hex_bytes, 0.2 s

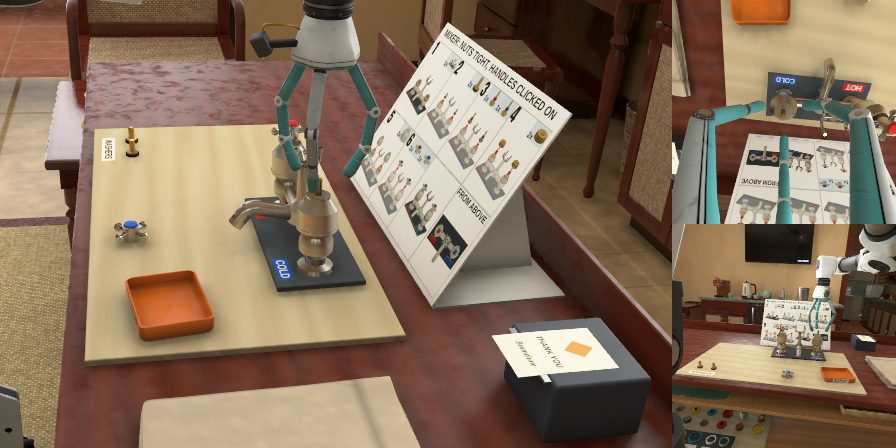R 5 465 1057, 0 100 0, 17 0 99, 65, tips 0 -39 200, 34 19 199, -34 19 199. Base. Camera 626, 3 45 89, 100 -6 0

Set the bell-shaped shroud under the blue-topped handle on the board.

7FF7FE961800800800A0A800800800800800800800800800800800800
